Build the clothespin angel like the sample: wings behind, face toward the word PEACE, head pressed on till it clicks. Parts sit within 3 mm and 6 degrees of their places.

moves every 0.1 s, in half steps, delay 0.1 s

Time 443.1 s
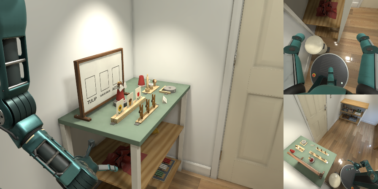C521 R452645410511577563570539440148t500416653i573542653m427542653e413562379

hold
R504500495493498502500t500506500i495497500m505497500
R512502490483494505500t500512500i490494500m510494500
R521502484475492506500t500511500i490494500m510494500
R528500480468492506500t500509500i491495500m509495500
R534494482462492505500t500506500i491495500m509495500
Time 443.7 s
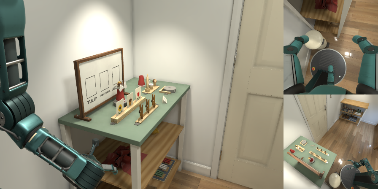C521 R455645407506586550572532438125t500429653i561535653m439535653e413562377

R538486488461492503500t500505500i491495500m509495500
R545476499462496499500t500505500i491495500m509495500
R551464512462500495500t500507500i491495500m509495500
R550448531465504492500t500508500i491495500m509495500
R546432550468508488500t500508500i490494500m510494500
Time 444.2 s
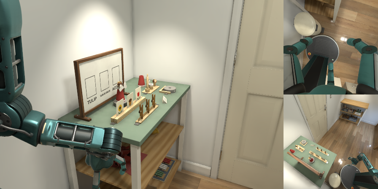C521 R468636408507599516573505432095t500440653i546527653m454527653e415562371

R533422567478512486500t500508500i490494500m510494500
R517418576486514486500t500508500i490494500m510494500
R497418580495516490500t500508500i489494500m511494500
R482420579503516492500t500509500i489494500m511494500
R468422576508514495500t500512500i489494500m511494500
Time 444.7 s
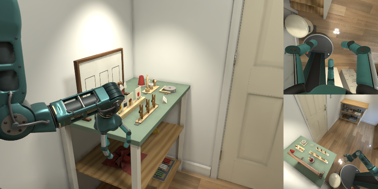C521 R471618425518598505565492424066t500452653i532519653m468519653e420562368

R458424574511512498500t500512500i489493500m511493500
R450426569512512502500t500513499i495497499m505497499
R443428564513510505500t500513499i495497499m505497499
R436430560516510508500t500512500
R428432553517508511500t500505498i490494497m510494497
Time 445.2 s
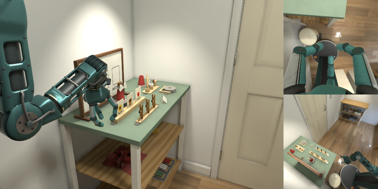C521 R456597445517597515556503417034t500473652i521512652m479512652e424563367

R424432545519506513500t500501500i499499500m501499500
R420432539518504515500t500502500i498499500m502499500
R418434534517504519500t500511497i491495495m509495495
R420438528517504519500t500501501i502501501m498501501
R433448521514502516500t500499501
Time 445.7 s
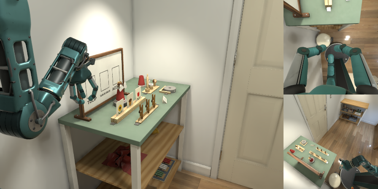C521 R435580454505596529551522417022t500478651i516509650m484509650e426563368

R450462514510500512500
R471476509505500508500
R488490504
hold
hold
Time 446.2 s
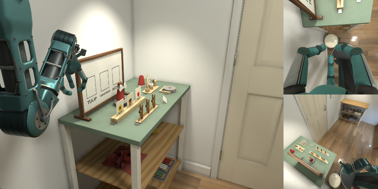C521 R429576456501595532550527418030t500476652i520512652m480512652e427563369

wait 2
B500500498
B500500489
B500500473
R502500501 B500500454
B500500440
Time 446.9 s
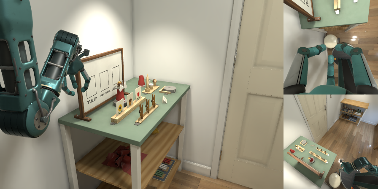C521 R438576454504595532542527414030t500476652i520512652m480512652e428563368

R504500499 B500500432
R503500499 B500500431
B500500436
B500500446
B500500461
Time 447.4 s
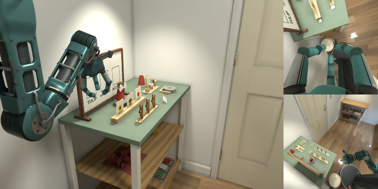C521 R460576447510595530522527407030t500476652i520512652m480512652e430563366

R497500501 B500500480
hold
R497500501 B500500500
B500500498
B500500495
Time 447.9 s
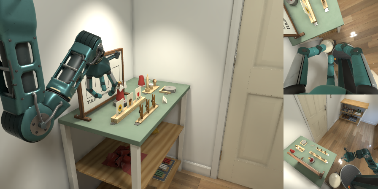C521 R461576447511595530520527406030t500476652i520512652m480512652e431563366

B500500493
B500500492
B500500490
B500500489
B500500487
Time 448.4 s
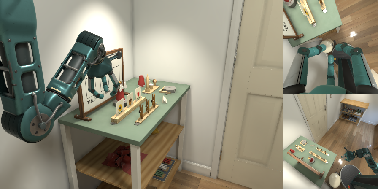C521 R464576445512595530517527405030t500476652i520512652m480512652e431563365

B500500486
B500500485
B500500485
B500500484
B500500483
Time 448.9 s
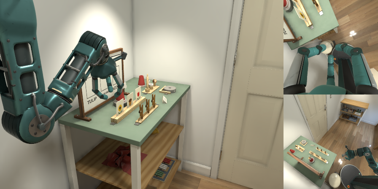C521 R469576443514595529512527405030t500476652i520512652m480512652e431563365

B500500482
B500500482
B500500481
B500500481
B500500481
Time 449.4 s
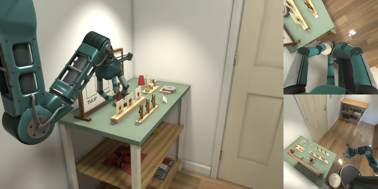C521 R474576439515595528506527404030t500476652i520512652m480512652e432563364

B500500482
B500500482
B500500482
B500500482
B500500483
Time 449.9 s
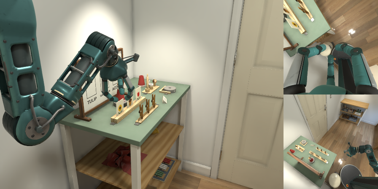C521 R480576435517595527500527404030t500476652i520512652m480512652e432563363

B500500484
B500500485
B500500486
B500500487
B500500488
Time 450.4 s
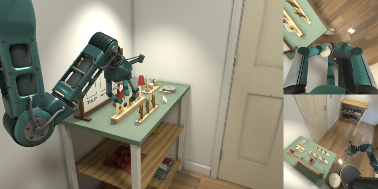C521 R484576432519595526495527404030t500476652i520512652m480512652e433563362

B500500490
B500500491
B500500493
B500500494
B500500496
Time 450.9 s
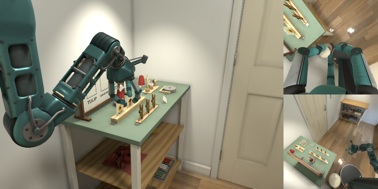C521 R486576430519595525492527404030t500476652i520512652m480512652e433563362

B500500497
hold
hold
hold
hold
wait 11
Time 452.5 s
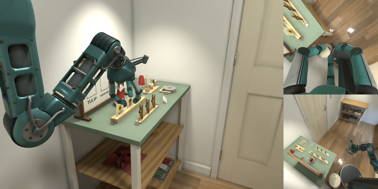C521 R486576430520595525491527404030t500476652i520512652m480512652e433563362

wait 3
B495500500
B482500500
B465500500
B453500501
B450500501
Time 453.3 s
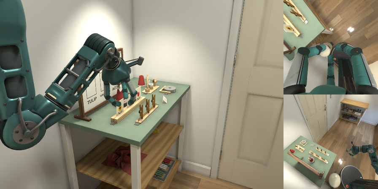C521 R477576425519595525491527404030t500476652i520512652m480512652e422563357

B456500501
B469500500
B486500499
B498500493
B502500482
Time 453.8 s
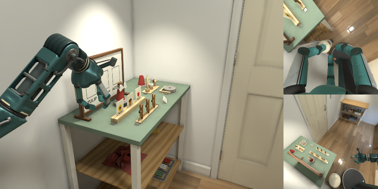C521 R463576418520595526491528404030t500476652i520512652m480512652e410563350

R506502502 B501500467
B500500454
R492496493 B500500444
B500500435
B500500428
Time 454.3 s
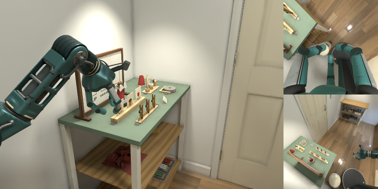C521 R475576406524595522476528407030t500476652i520512652m480512652e411563348

B500500422
B500500419
B500500417
R497498497 B500500419
B500500423
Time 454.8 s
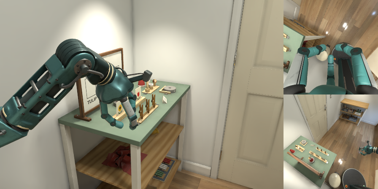C521 R490576379529595513448528419030t500476652i520512652m480512652e411563344

B500500429
B500500437
B500500446
R499500502 B500500458
B500500470
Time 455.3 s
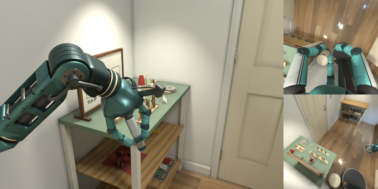C521 R495576360531595508433527431030t500476652i520512652m480512652e410563341

B500500483
R499500502
B503500503
B507500508
B512500511
